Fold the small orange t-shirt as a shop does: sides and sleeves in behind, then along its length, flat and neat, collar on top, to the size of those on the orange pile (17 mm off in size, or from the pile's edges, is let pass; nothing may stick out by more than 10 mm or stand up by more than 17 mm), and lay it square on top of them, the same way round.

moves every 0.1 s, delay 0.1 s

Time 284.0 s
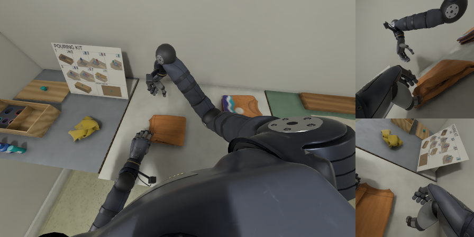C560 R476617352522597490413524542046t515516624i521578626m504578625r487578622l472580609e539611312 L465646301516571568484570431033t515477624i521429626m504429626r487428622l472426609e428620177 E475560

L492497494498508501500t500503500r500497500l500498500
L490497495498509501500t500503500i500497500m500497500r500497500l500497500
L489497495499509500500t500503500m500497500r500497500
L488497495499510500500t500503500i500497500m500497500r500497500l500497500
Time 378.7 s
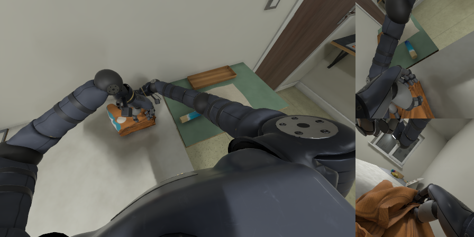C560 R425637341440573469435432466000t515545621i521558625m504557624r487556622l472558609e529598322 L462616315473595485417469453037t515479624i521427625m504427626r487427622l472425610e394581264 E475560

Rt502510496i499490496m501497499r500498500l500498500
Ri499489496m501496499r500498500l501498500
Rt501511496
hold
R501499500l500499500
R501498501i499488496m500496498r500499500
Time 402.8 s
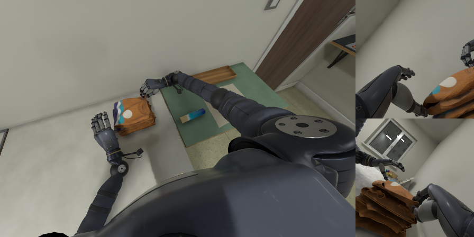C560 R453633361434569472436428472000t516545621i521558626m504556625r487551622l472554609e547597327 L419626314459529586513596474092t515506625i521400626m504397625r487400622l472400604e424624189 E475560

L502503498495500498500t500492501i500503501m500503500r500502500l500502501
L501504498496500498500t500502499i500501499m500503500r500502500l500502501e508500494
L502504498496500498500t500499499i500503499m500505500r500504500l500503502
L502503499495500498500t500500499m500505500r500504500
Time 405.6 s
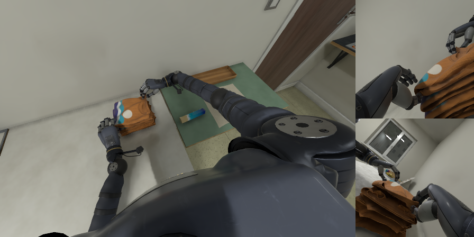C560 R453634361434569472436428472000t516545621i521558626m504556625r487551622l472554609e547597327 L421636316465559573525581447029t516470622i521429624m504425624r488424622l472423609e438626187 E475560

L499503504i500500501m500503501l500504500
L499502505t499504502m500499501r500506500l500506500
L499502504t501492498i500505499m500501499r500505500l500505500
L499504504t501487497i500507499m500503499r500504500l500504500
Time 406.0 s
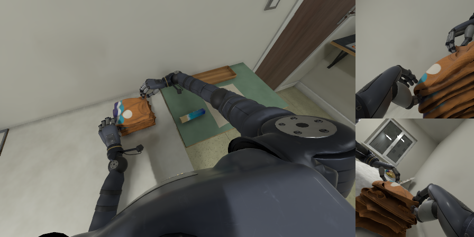C560 R453633361434569472436428472000t516545621i521558626m504556625r487551622l472554609e547597327 L420637318465559573525581447028t515472624i521430625m504427625r488431622l472429610e438627189 E475560

L500503504t501487496i500508498m500504499r500503500
L501502503t501489497i500506499m500504500l500502500
L501502502t500492498i500505499m500504500r500502500l500503500
L501502502t500495499r500502500
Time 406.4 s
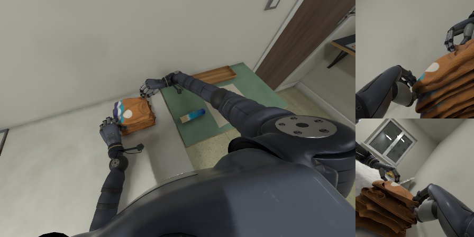C560 R453634361434569472436428472000t516545621i521558626m504556625r487551622l472554609e547597327 L420638319465559573525581447009t516459620i521438624m504432624r488434622l472432610e438627190 E475560

L501502502t500496499i500504499m500503499r500503500l500503500
L501502502m500503499r500503500l500503500
L502502501t501496499i500504499r500503500
Lm500502500
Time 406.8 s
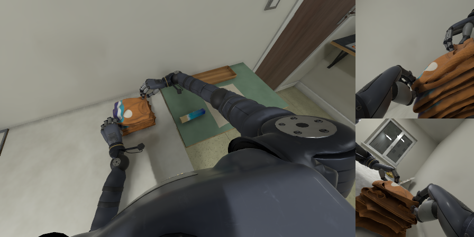C560 R453634361434569472436428472000t516545621i521558626m504556625r487551622l472554609e547597327 L421639320465559573525581447004t516456620i521439624m504435624r488437622l472435610e438627191 E475560

L501502500l500501500
L501502500i499505499r500501500l500501500
Lt500496499m500501500
Lr500501500l500501500
Lt501495499i500506499m500502500r500501500l500501500
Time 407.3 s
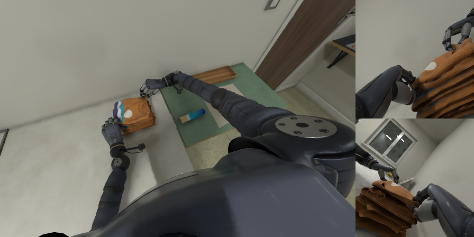C560 R453634361434569472436428472000t516545621i521558626m504556625r487551622l472554609e547597327 L421640320465559573525581447002t516455621i520439624m504437624r488440622l472437609e438628191 E475560

Lr500502500l500502500
Lt501495498m500502500
Lt501494498i500507498m500502500r500502500l500502500
Li500508498
Lt501493498
Lm500502499r500501500l501501500
Li499508497m500503499
L501500499t500492497i499509497r500502500l500502500
L501499498
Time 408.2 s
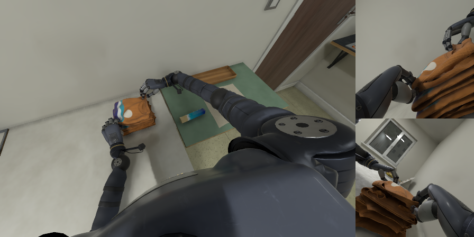C560 R453634361434569472436428472000t516545621i521558626m504556625r487551622l472554609e547597327 L421640320465559573525581447001t516455622i521440625m504439624r488443622l473441609e439628191 E475560

L502499497
L502499496
L503498495
L503499495
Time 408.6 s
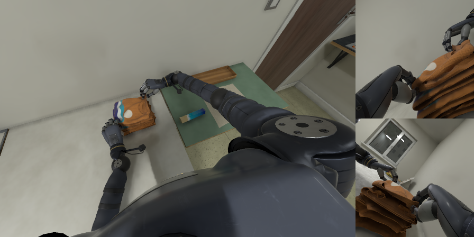C560 R453634361434569472436428472000t516545621i521558626m504556625r487551622l472554609e547597327 L422639318465559573525581447001t516455622i521439625m504439624r488444622l472442609e439627190 E475560

L503499495
L503499495
L503500494
L503500494
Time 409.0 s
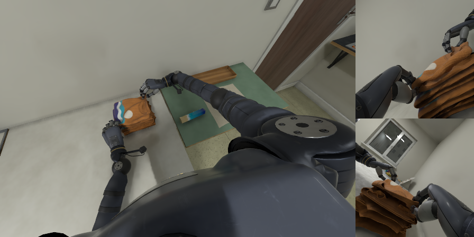C560 R453634361434569472436428472000t516545621i521558626m504556625r487551622l472554609e547597327 L423639316465559573525581447001t516455622i521439625m504439624r488444622l472442609e440627188 E475560

L504500493
L504500493
L503501494
L503501495
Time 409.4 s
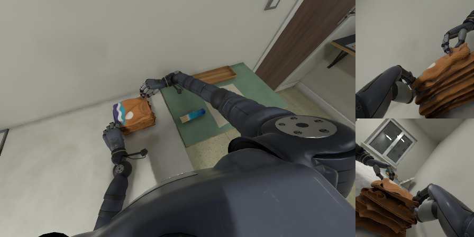C560 R453634361434569472436428472000t516545621i521558626m504556625r487551622l472554609e547597327 L425639313465559573525581447001t516455622i521439625m504439624r488444622l472442609e440626185 E475560

L502500497
hold
L500500499
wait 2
L500500500
hold
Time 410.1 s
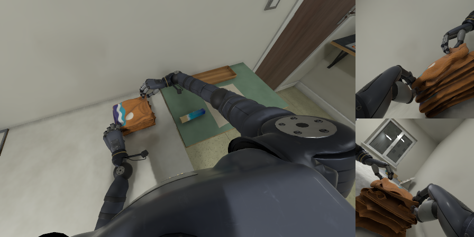C560 R453634361434569472436428472000t516545621i521558626m504556625r487551622l472554609e547597327 L426639312465559573525581447001t516455622i521439625m504439624r488444622l472442609e440625184 E475560

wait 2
R500501500
R500502500
R500503500499500501500 L499500500
R501504500
R501504500499500501500
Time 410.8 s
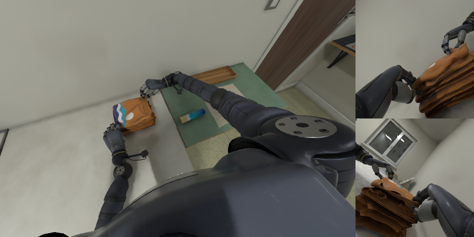C560 R453634361433569471437427473000t516545621i521558626m504556625r487551622l472554609e546597327 L425639312465559573525581447001t516455622i521439625m504439624r488444622l472442609e440625184 E475560

R501504501 L499500500
R500504501500499501500
R500503501 L499501499
R501502500500500501500
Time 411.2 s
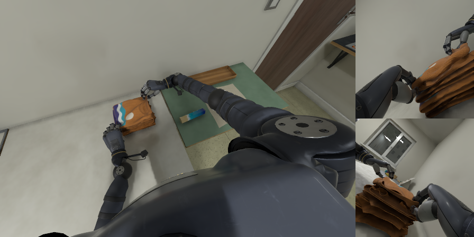C560 R453636361432567470438426473000t516545621i521558626m504556625r487551622l472554609e543597326 L425639312465559573525581447001t516455622i521439625m504439624r488444622l472442609e440625184 E475560

R501501500
R501501500 L499500500
Rt501508497i499490497m500497499r500501500l500501500
R499500500t500497501i500497499m500501500r500506500l500506500
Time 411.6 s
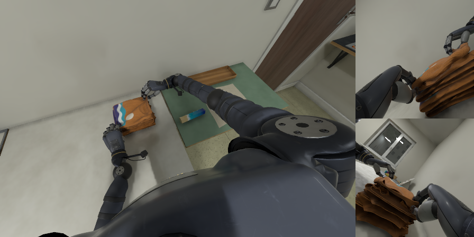C560 R453637361432567470439426473000t516545621i521558626m504556625r487551622l472554609e543597326 L425639312465559573525581447001t516455622i521439625m504439624r488444622l472442609e440625184 E475560

R499499500t500490503i500502500m500504501r500508499l499508500 L499500499
R499498500t500488503i500503500m500505501r500508499l501506500
R499498499t500486502i500507500m500506500r500507500l500507500 L499500499
R499498499t500494501i500504500m500503500l500504500 Lm500503499
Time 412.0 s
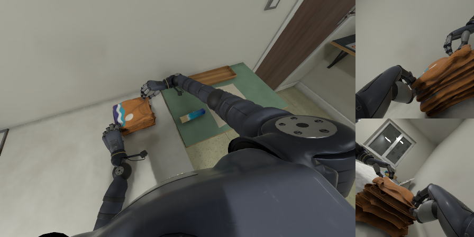C560 R453637361432567470439426473007t515537624i521559625m504559625r487558621l472561609e543597326 L424639312465559573525581447001t516455622i521439625m504439624r488444622l472442609e440625183 E475560

R501498500t500496500i500504500m500503500r500504500l500505500
R502499501t500498500i500503500m500503500r500504500l500504500
R504499502m500503500
R505499503t500497500i500502500m500503500r500503500l500503500 L499501500
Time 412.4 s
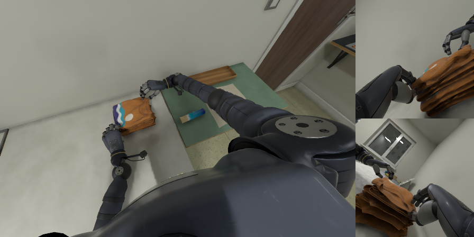C560 R453636361432567470439426473019t515530625i521564626m504564625r487564621l473566609e544597326 L424639312465559573525581447001t516455622i521439625m504440624r488444622l472442609e439625183 E475560

R506499503500500499500i500502500
R507499503t500497500i500502500m500502500r500502500l500502500
R507499503
R506499503501500499500t500498500i500502500m500502500r500502500l500502500
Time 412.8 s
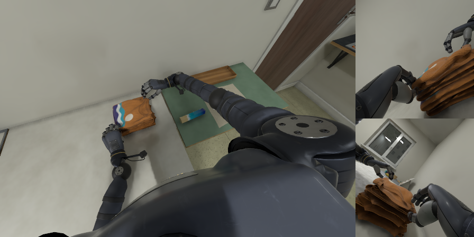C560 R456636362433568470438426473025t515527625i521567625m504567625r487567621l472569609e545596327 L424640312465559573525581447001t516455622i521439625m504440624r488444622l472442609e439625183 E475560

R505498502
R505497502500500499500t500498500i500502500m500502500r500502500l500502500
R505496501500500498500
R505494501501500498500i500502500m500502500r500502500l500502500
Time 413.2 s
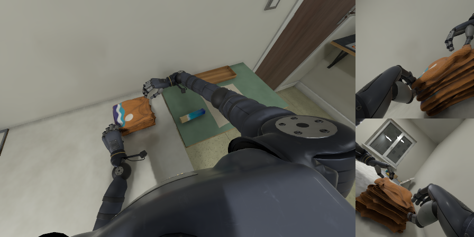C560 R459635364433569471437427473029t515525625i521569625m504569625r487569621l472571609e548596327 L424640312465559573525581447001t516455622i521439625m504440624r488444622l472442609e439625183 E475560

R506493501502500497500i500501500m500501500
R505492500501500497500t500499500i500501500m500501500
R504491500501500497500l500501500
R504492500501500497500
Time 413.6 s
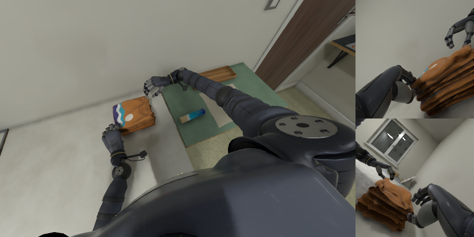C560 R461631364437572472434431471032t515524625i521570626m504570625r487571621l472573609e554594329 L424640312465559573525581447001t516455622i521439625m504440624r488444622l472442609e439625183 E475560

R503494500
R502497500
R501499500500500500500
hold
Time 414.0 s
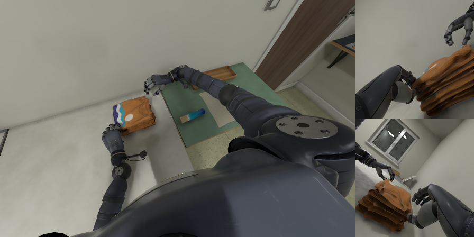C560 R462629364438574473432433471032t515523625i521571626m504571625r487571621l472573609e556593329 L424640312465559573525581447001t516455622i521439625m504440624r488444622l472442609e439625183 E475560

R500500500
hold
Rt500499500i500501500m500501500r500501500
R499499498501500499500
R498497496501500497500t500498500i500501500m500502500r500502500l500502500
R497496493502500495500i500501500m500501500
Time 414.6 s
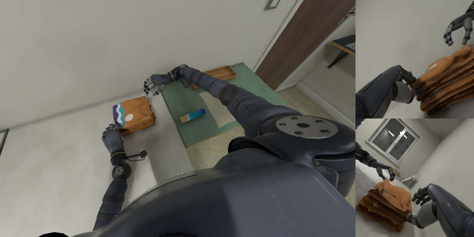C560 R462629363440576474431434470034t515522625i521571626m504572625r487572621l472574609e557593329 L424640312465559573525581447001t516455622i521439625m504440624r488444622l472442609e439625183 E475560

R496494490503501493500t500497500i500502500m500502500r500502500l500503500e511498500
R495493487504501491500t500498500
R494493485504501490500t500497500i500503500m500503500r500502500l500502500
R493493483504501490500m500502500
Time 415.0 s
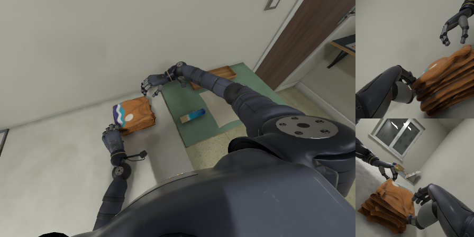C560 R461627359449583478424444468038t515520625i521573626m504573625r487574622l472576609e561592330 L424640312465559573525581447001t516455622i521439625m504440624r488444622l472442609e439625183 E475560

R493494483505501490500t500497500i500503500m500503500r500503500l500503500
R494495483505501489500l500502500
R493495483504501489500t500497500i500503500m500503500r500503500l500503500
R493496483504501489500i500502500
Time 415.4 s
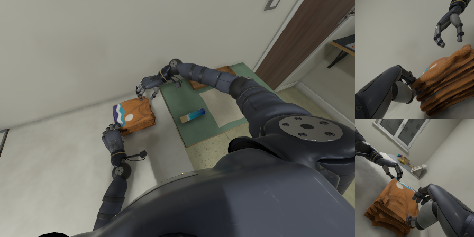C560 R458625352463592485415460466044t515517625i521576626m504577625r487577622l472579609e564586332 L424640312465559573525581447001t516455622i521439625m504440624r488444622l472442609e439625183 E475560

R493496482504501489500t501497500i500503500m500503500r500503500l500503500
R492496480504500488500
R491497479505500488500t500497500i500503500m500503500r501503500l500503500
R491499477505500487500
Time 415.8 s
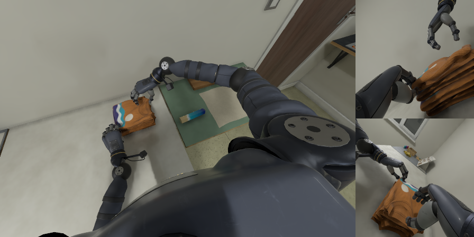C560 R456624343480598492409478464050t515515625i521579626m504580626r487580622l472582610e562579336 L424640312465559573525581447001t516455622i521439625m504440624r488444622l472442609e439625183 E475560

R490500475505501486500t500497500i500503500m500503500r500503500l500503500
R490502475505501487500t500497500
R491503477505501487500t500497500i500503500m500503500r500503500l501503500
R493505480504501488500
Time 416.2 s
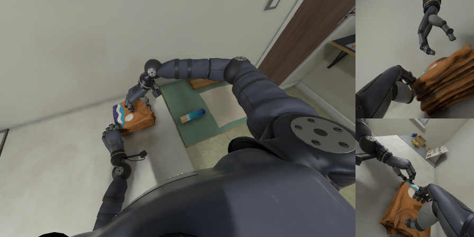C560 R453625333500600500407500464056t515511625i521582626m504583626r487583621l472585609e554571339 L424640312465559573525581447001t516455622i521439625m504440624r488444622l472442609e439625183 E475560

R494506484503500490500t500498500i500502500m500502500r500502500
R497507489503500492500
R499507494503500494500t500498500i500501500m500501500r500502500l500501500
R501509496502500496500r500501500
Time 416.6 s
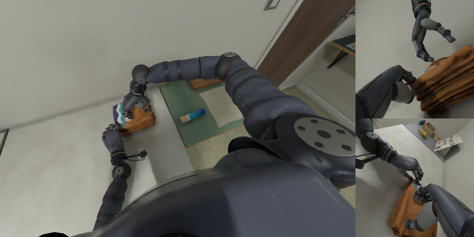C560 R451628327515599506408516465060t515509625i521584626m504585625r487585621l473587609e544568340 L424640312465559573525581447001t516455622i521439625m504440624r488444622l472442609e439625183 E475560

R501511498501500497500
R501512498500500497500
R501511499500500498500 L500500500
R501508500
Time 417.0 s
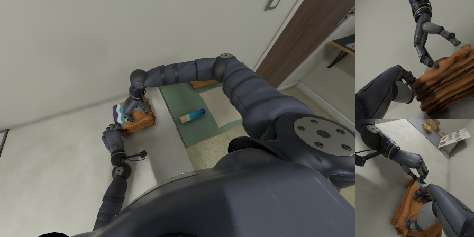C560 R452632326519598507408520466061t515508625i521585626m504585625r488586621l473588609e542569340 L424640312465559573525581447001t516455622i521439625m504440624r488444622l472442609e439625183 E475560

R501505500
R502503501
R502502501
R504502502
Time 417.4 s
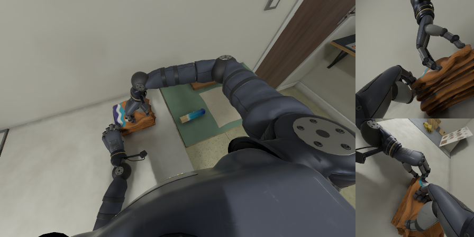C560 R452634326519598507408520466062t515508625i521585626m504585625r488586621l473588609e542570339 L424640312465559573525581447001t516455622i521439625m504440624r488444622l472442609e439625183 E475560

R506502503
R508501504
R509500504
R509500504
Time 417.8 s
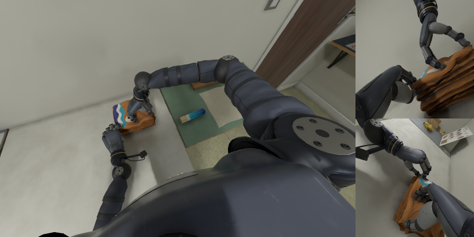C560 R456635328519598507408520466062t515508625i521585626m504585625r488586621l473588609e546570340 L424640312465559573525581447001t516455622i521439625m504440624r488444622l472442609e439625183 E475560

R510500504
R510500505
R511501505
R511501505
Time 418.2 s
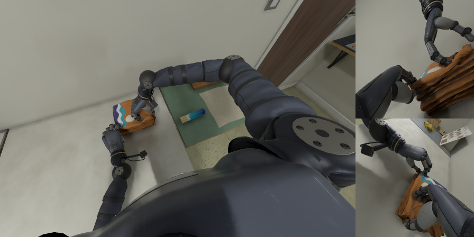C560 R460635330519598507408520466062t515508625i521585626m504585625r488586621l473588609e549570340 L424640312465559573525581447001t516455622i521439625m504440624r488444622l472442609e439625183 E475560

R511500505
R511500505
R512500506
R513500506e511494501
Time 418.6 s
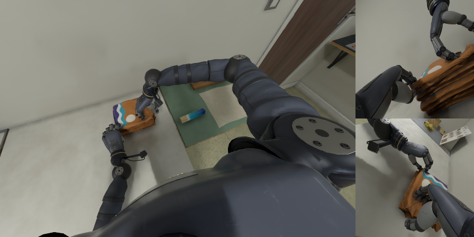C560 R464635332519598507408520466062t515508625i521585626m504586625r488586621l473588609e554570340 L424640312465559573525581447001t516455622i521439625m504440624r488444622l472442609e439625183 E475560

R513501505e510494501
R512500505e509497500
R510500504500500499500i499500500e509500499
R507500504
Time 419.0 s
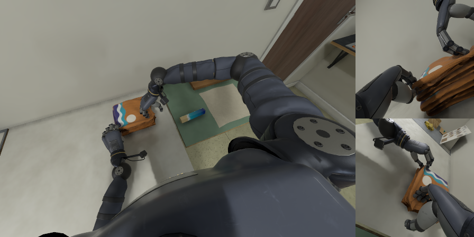C560 R470634334519598507408520466063t515508625i521587626m504586625r488586621l473588609e559568340 L424639312465559573525581447001t516455622i521439625m504440624r488444622l472442609e439625183 E475560

R505501502i499498500
Ri500496500
R501500501
R501500501i500495500
Ri500494500
hold
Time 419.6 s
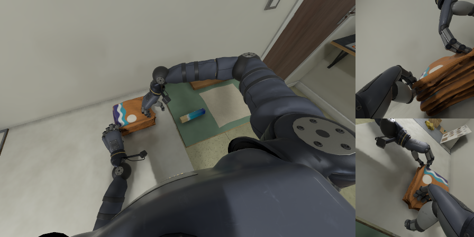C560 R471634335519598507408521466064t515508625i521588625m504586625r488586621l473588609e561568340 L424639312465559573525581447001t516455622i521439625m504440624r488444622l472442609e439625183 E475560

Ri500493500 L499499500
hold
L499498501501500500500t500496499i500508498m500502500r500499500l500499500
Ri500493500 L499497501t499506501i500502499m500499500r500495500l500495500
L499497501t499512502i500499500m500498501r500494500l500494500
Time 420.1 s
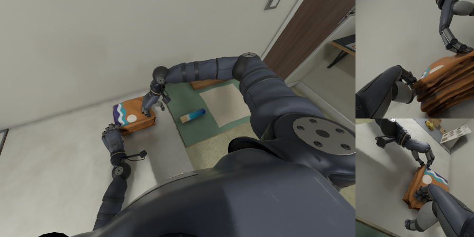C560 R471634335519598507408521466063t515508625i521587625m504585625r488586621l473588609e561568340 L424639312465558573525581447001t516456622i521440625m504440624r488444622l472442609e439625184 E475560

L499496501501500501500t499514502i500497500m500497501r500494500l500494500
L500496501t499514502i500493501m500495501r500494500l500494500
L501497501t499507501i500495500
Ri501499500 L501497499t500507500i500495500m500495500r500495500l501495500
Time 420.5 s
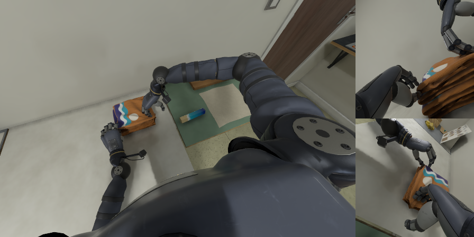C560 R472635335520598507408521466060t515508625i521582625m504585625r488586621l473588609e561568340 L424637312464557574524582448016t515469624i521437625m504437625r488437622l472435610e439625184 E475560

Ri501500500 L501497497m500497500
Ri501501500 L502497496t500508500i500495500m500495500r500495500l500495500
L503497494t500506500
Ri500502500 L503497493i500495500m500495500r500495500l500495500
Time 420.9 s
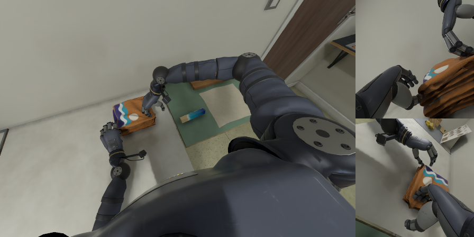C560 R472635335520598507408521466060t515508625i522582625m504585625r488586621l473588609e561568340 L424636311464557574524582448030t515477624i521431625m504431625r488431622l472429610e440625182 E475560

L503497494t500504500i500496500m500496500r500496500l500496500
Ri499502500 L503496495t500504500i500496500m500496500r500496500l500496500
L503496495i500496500m500496500r500496500l500496500
L502496495499500499500t500503500
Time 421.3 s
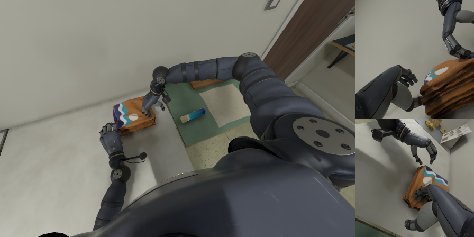C560 R472635335520598507408521466061t515508625i521584625m504585625r488586621l473588609e561568340 L425634309464557574524582448039t515481624i521426625m504426625r488426622l472424610e440624180 E475560

Ri500501500 L501495495498500499500t500503500i500496500m500496500r500496500l500496500
L501494495498500499500
L502493496498500499500t500503500r500497500l500497500
L501495497498500499500i500499500m500499500
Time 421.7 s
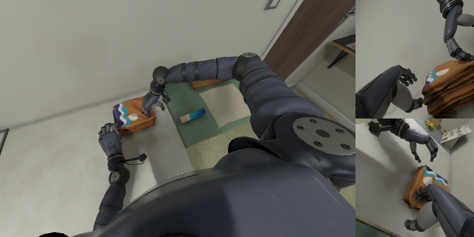C560 R472635335520598507408521466062t515508625i521585625m504585625r488586621l473588609e561568340 L426632306465559573525580446047t515484624i521422625m504422626r488422622l472420610e441623178 E475560

L500496497498500499500
L500498498
hold
hold
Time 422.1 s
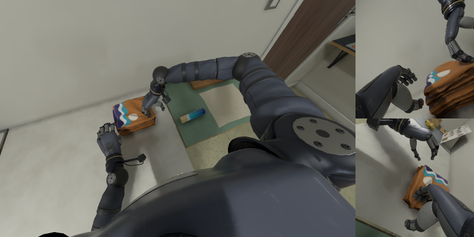C560 R472635335520598507408521466062t515508625i521585625m504585625r488586621l473588609e561568340 L427631305466562571527579444049t515486624i521421625m504421626r488420622l472418610e441623177 E475560

R500499500 L500499501500501500500
R500498500 L499498501499502499500i500499500m500499500
R500496500 L498496500497503499500
R500494500 L498495500496505499500r500499500e481496499
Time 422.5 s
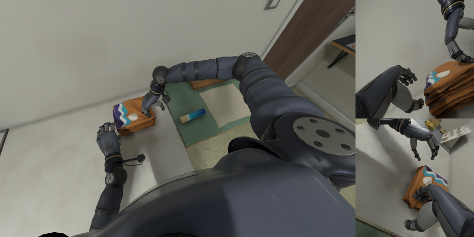C560 R472634335520598507408521466062t515508625i521585625m504585625r488586621l473588609e561568340 L426630305469564570526577442050t515486624i521421625m504420626r488420622l472418610e437622177 E475560

R499492500 L497493500495507498500
R499491500 L496492501494509497500t500501500i500499500l500499500
R499491501 L496491502492510497500
R499491502 L495491503491511498500m500499500r500499500
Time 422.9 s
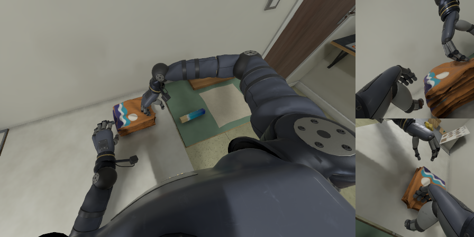C560 R471631336520598507408521466062t515508625i521585625m504585625r488586621l473588609e561567340 L425628306478570568521572434051t515486624i521420625m504420626r488419622l472418610e425620178 E475560

R499493502 L496492504491511498500
R499495502 L496492504491511498500t500501500i500499500l500499500
R498495504 L496492505491512498500
R497495507 L494493505491512499500m500499500r500499500
